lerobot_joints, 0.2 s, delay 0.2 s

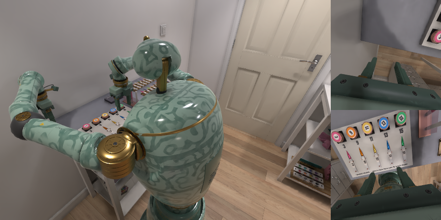R joints 117 21 -80 117 148 -120 140, 389 -40 140, 0 1 -100, -1 -100 -1, 60. L joints 109 23 -87 54 131 -119 -19, 667 213 82, 0 0 -100, -100 1 0, 50. Torso joints 207. Base. Camera -169 420 625, 44 -68 -59, -82 -57 3
{"right_j1.pos": 116.7, "right_j2.pos": 21.0, "right_j3.pos": -79.7, "right_j4.pos": 117.2, "right_j5.pos": 148.0, "right_j6.pos": -120.0, "right_j7.pos": 140.0, "right_grip.pos": 54, "left_j1.pos": 108.9, "left_j2.pos": 22.9, "left_j3.pos": -86.9, "left_j4.pos": 54.0, "left_j5.pos": 130.9, "left_j6.pos": -118.9, "left_j7.pos": -19.2, "left_grip.pos": 46, "t1.pos": 206.6, "forward.pos": 0.0, "left.pos": 0.0, "turn_left.pos": 0.0}

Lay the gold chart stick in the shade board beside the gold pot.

{"right_j1.pos": 117.4, "right_j2.pos": 21.5, "right_j3.pos": -79.5, "right_j4.pos": 117.3, "right_j5.pos": 149.6, "right_j6.pos": -120.7, "right_j7.pos": 140.2, "right_grip.pos": 54, "left_j1.pos": 108.8, "left_j2.pos": 22.9, "left_j3.pos": -86.9, "left_j4.pos": 53.9, "left_j5.pos": 130.8, "left_j6.pos": -118.8, "left_j7.pos": -19.3, "left_grip.pos": 46, "t1.pos": 207.2, "forward.pos": 0.0, "left.pos": 0.1, "turn_left.pos": 0.0}
